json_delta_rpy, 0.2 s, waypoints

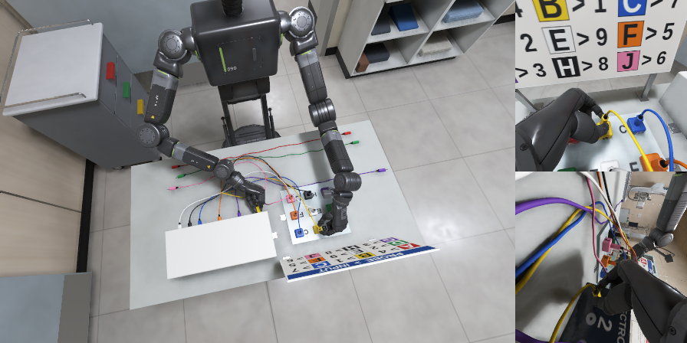R 562 -47 46, 84 0 -54, 1 100 0, 2, tips 15 33 125, 19 55 127, 7 45 63, -10 43 56, -22 42 51. L 693 178 66, 9 -54 -84, -99 -17 0, 1, tips 15 -37 124, 16 -60 125, 6 -45 62, -11 -43 56, -22 -42 51. Base. Camera 770 -48 1003, -36 3 -93, 19 98 -5

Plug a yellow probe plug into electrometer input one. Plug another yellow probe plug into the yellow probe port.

{"right": {"position": {"x": 0.2, "y": 0.3, "z": -0.3}, "rotation": {"roll": 0.0, "pitch": 0.1, "yaw": 0.0}, "grip": 0.00, "thumb": {"thumb_x": 1.0, "thumb_y": 14.0, "thumb_z": -4.0}, "index": {"index_x": -1.0, "index_y": -13.0, "index_z": -5.0}, "middle": {"middle_x": -0.1, "middle_y": 0.3, "middle_z": 0.8}, "ring": {"ring_x": -0.5, "ring_y": -0.4, "ring_z": 0.6}, "little": {"little_x": 0.3, "little_y": 0.0, "little_z": -0.1}}, "left": {"position": {"x": -1.1, "y": -0.1, "z": -2.3}, "rotation": {"roll": 0.1, "pitch": 0.3, "yaw": 0.0}, "grip": 0.00, "thumb": {"thumb_x": 2.0, "thumb_y": -18.0, "thumb_z": -6.0}, "index": {"index_x": 3.0, "index_y": 18.0, "index_z": -6.0}, "middle": {"middle_x": 0.0, "middle_y": -0.1, "middle_z": 0.0}, "ring": {"ring_x": -0.2, "ring_y": -0.2, "ring_z": -0.1}, "little": {"little_x": 0.4, "little_y": 0.0, "little_z": -0.2}}}
